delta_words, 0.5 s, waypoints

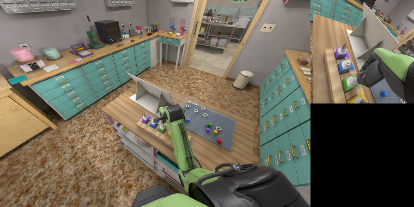R 47 544 380, 0 100 0, -18 0 98, 4, tips 15 33 124, 16 61 125, 7 44 67, -10 41 60. Base. Head -17 46. Camera 709, 0 72 70, 100 0 0

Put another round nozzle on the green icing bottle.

R right 3 down 29 near 1 tipaway 0 close 4t502506499i501495499m500500500r500500499 B500500500
